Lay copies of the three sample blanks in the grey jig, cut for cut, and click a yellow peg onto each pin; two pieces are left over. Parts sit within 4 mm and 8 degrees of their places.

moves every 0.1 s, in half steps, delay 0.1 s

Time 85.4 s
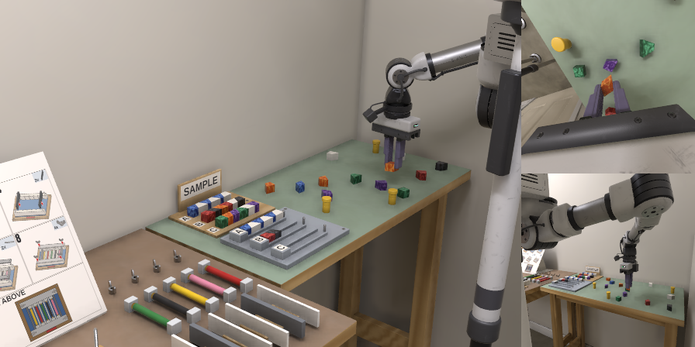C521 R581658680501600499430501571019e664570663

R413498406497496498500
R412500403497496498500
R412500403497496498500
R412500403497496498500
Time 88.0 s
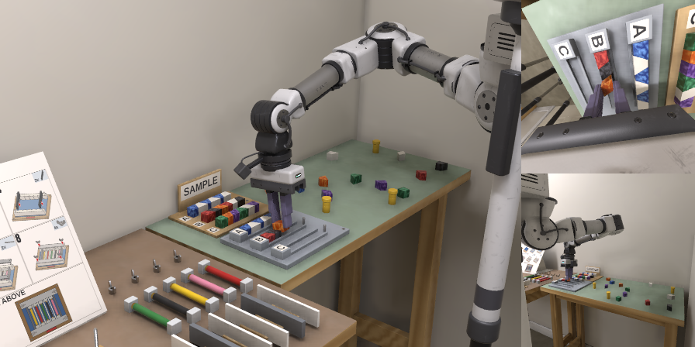C521 R512664604512599493424514564019e571581665

R495508502
R492504502502500501500
R494506499506500510500
R497506496512500516500
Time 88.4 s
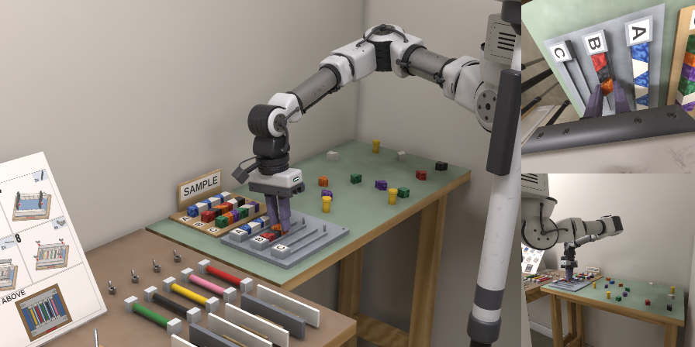C521 R512666604513599494424514564019e570582664

R497504496514500517500
R498504495509500512500
hold
hold
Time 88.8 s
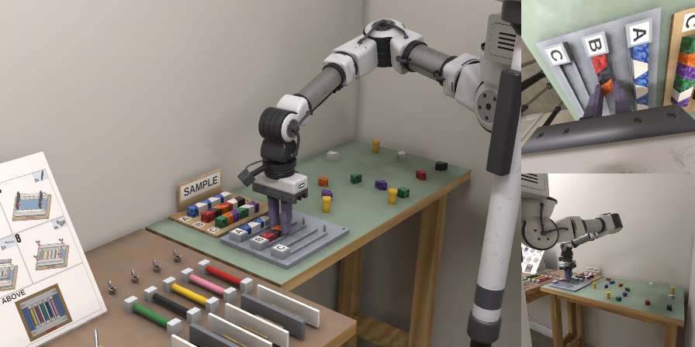C521 R512667603503600502423501564019e569579664

hold
R500500500500500500500
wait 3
R499500497500500500516
hold
hold
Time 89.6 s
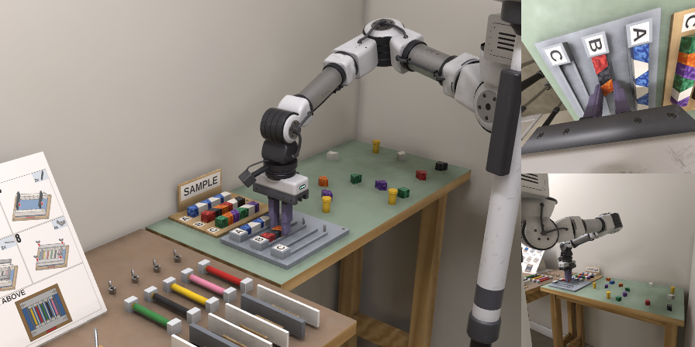C521 R512667603503600503423500564019e569578664

R499500497
hold
hold
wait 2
R500494500
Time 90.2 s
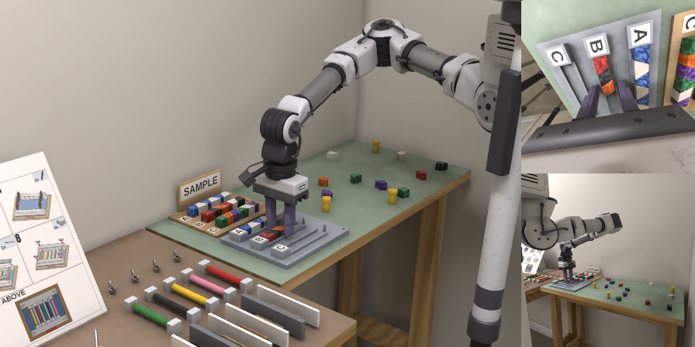C521 R511667603503600503423500564035e569578663

R500488500
R503480504499502502500
R510474510500504500500
R525470525500508500500
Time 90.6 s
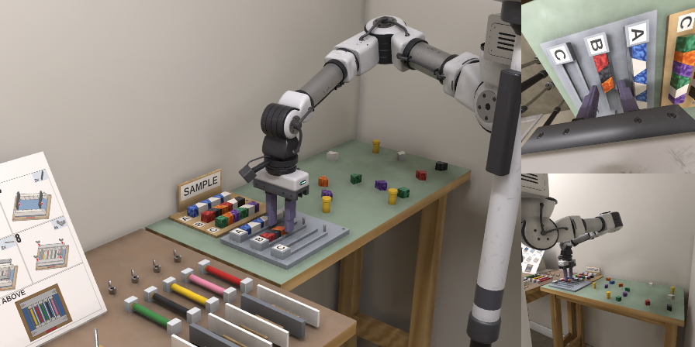C521 R512664603502600502424500565035e570577664

R543472542500514500500
R565480564500520500500
R580488579500524500500
R590494589499528502500
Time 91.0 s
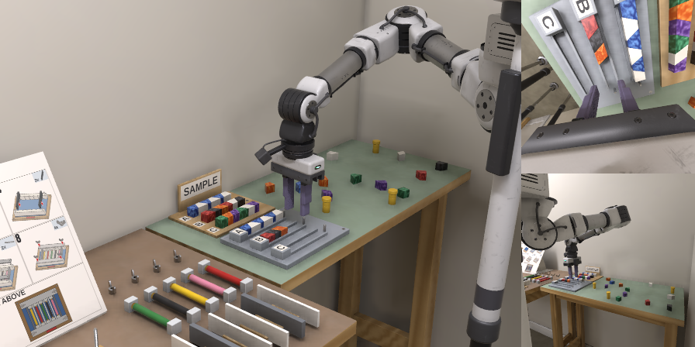C521 R520659612502600502430500571035e582572669

R595498592499530502500
R598500596500532500500
R597502593500532500500
R599502594500530500500
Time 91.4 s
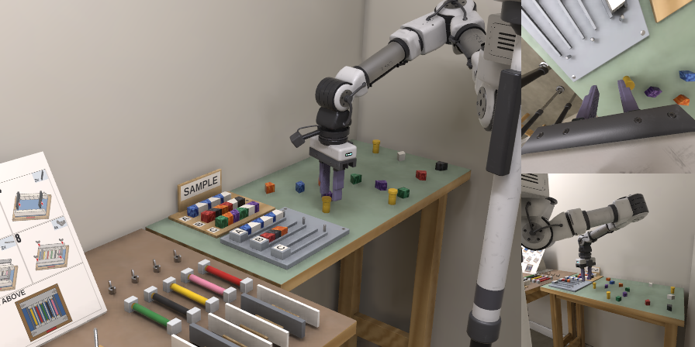C521 R540658631501600501447499585035e611568675

R598500596500530500500
R598500596500530500500
R596500595500530500500
R596500595500530500500
